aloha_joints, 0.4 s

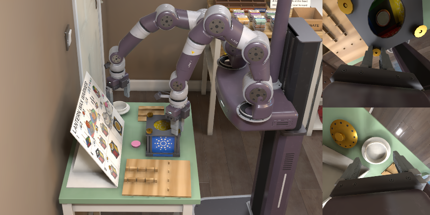R joints 3 57 12 68 0 43 -134, 565 -213 70, 0 0 -100, -74 -67 0, 92. L joints -13 10 35 116 0 20 148, 338 124 131, -1 1 -100, -71 -70 0, 23. Torso joints 752. Base. Camera 552 1551 1213, -9 -82 -56, -100 9 1
[-0.233, 0.172, 0.615, 2.019, -0.009, 0.346, 2.590, 0.24, 0.046, 0.991, 0.205, 1.191, -0.006, 0.754, -2.344, 0.98, 0.752, 0.000, 0.000, 0.000]

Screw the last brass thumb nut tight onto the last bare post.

[-0.234, 0.167, 0.618, 2.023, -0.011, 0.337, 2.014, 0.18, 0.046, 0.991, 0.205, 1.191, -0.006, 0.753, -2.344, 0.98, 0.752, 0.000, 0.000, 0.000]
